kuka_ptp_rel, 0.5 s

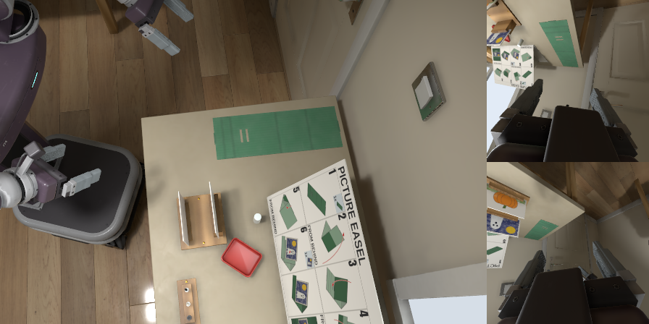R joints 18 -4 30 136 82 45 16, 329 -109 262, 33 64 -70, -93 36 -10, 94. L joints 17 -6 33 123 -53 -22 -139, 460 244 293, 72 -9 -69, 3 100 -9, 94. Torso joints 738. Base. Camera 718 -321 1140, -5 32 -95, 97 23 3

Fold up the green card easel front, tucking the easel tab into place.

R: PTP_REL {A1 -0.78, A2 -0.13, A3 -0.01, A4 0.02, A5 0.51, A6 -0.37, A7 0.26}
L: PTP_REL {A1 0.51, A2 0.50, A3 -0.35, A4 0.00, A5 -0.81, A6 -0.32, A7 0.47}
SET_base({forward 4.9, left 19.7, turn_left -2.32})
